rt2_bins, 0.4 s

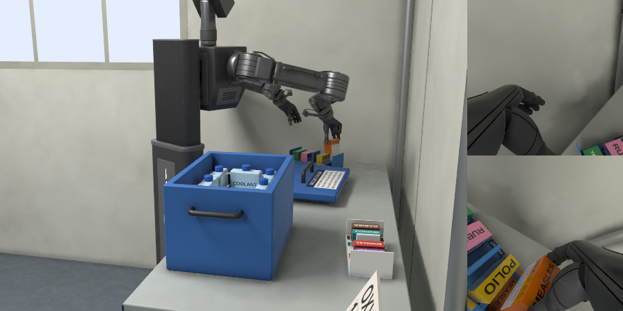R 549 -232 124, -6 -20 -98, 99 13 -9, 74, tips 13 -5 105, 20 82 106, 5 80 106, -8 36 47, -18 35 43. L 552 -20 184, 10 -34 -93, -96 -28 0, 81, tips 13 11 103, 18 -90 104, 3 -90 105, -10 -90 102, -23 -84 88. Base. Camera -1266 -1551 580, 66 71 -23, 73 -68 0

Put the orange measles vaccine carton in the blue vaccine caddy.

0 126 126 101 128 128 128 70 128 128 128 128 128 128 128 128 128 128 128 128 128 128 128 128 128 128 128 128 128 0 128 128 128 128 128 128 128 128 128 128 128 128 128 128 128 128 128 128
